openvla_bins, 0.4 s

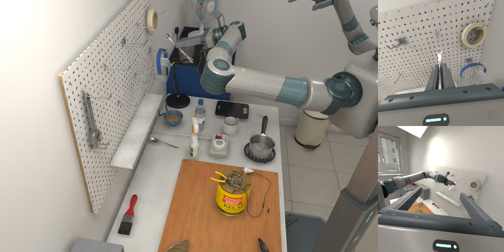R 531 -573 1544, -81 40 -43, -59 -50 63, 128. L -45 -361 1452, -94 11 33, 21 -57 79, 12. Camera 2052, 3 -78 -62

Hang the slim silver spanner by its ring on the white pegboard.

128 128 128 128 128 128 255 116 111 120 134 123 123 0
